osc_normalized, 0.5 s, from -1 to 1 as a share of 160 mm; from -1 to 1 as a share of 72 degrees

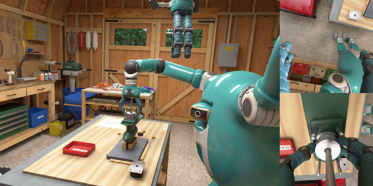R 454 -124 205, -2 2 -100, -98 19 2, 39, tips 0 -28 144, 12 28 146, -12 30 147. L 305 316 504, 0 0 -100, 0 -100 0, 126, tips 0 75 145, 12 -74 147, -12 -74 147. Base. Camera 384 862 485, 3 -98 -17, -100 -4 5

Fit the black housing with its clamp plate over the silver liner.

[-0.002, 0.008, 0.149, 0.000, -0.002, -0.012, -0.10, 0.000, -0.099, 0.007, 0.000, 0.105, 0.004, 0.000, 0.082, 0.003, 0.000, 0.000, 0.000, 0.000, 0.000, 0.000, -1.00, 0.000, 0.000, 0.000, 0.000, 0.000, 0.000, 0.000, 0.000, 0.000, 0.000, 0.000, 0.000]
